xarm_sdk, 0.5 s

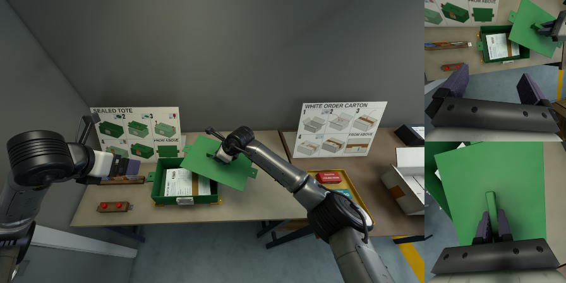R 607 45 194, 11 43 -90, 97 -25 0, 14. L 416 299 390, 46 -15 -88, -8 -99 12, 94. Base. Camera 234 12 783, 60 10 -79, 16 -99 0
right.set_servo_cartesian([607.0, 45.5, 194.5, -179.9, -26.1, 75.4])
right.set_gripper_position(125)
left.set_servo_cartesian([416.2, 299.2, 390.2, 172.1, -27.7, -1.1])
left.set_gripper_position(850)
base.move(0.0, 0.0, 0.0)

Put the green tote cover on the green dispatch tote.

right.set_servo_cartesian([559.2, 145.6, 185.3, -179.7, -26.3, 96.3])
right.set_gripper_position(0)
left.set_servo_cartesian([416.3, 299.3, 390.2, 172.1, -27.8, -1.1])
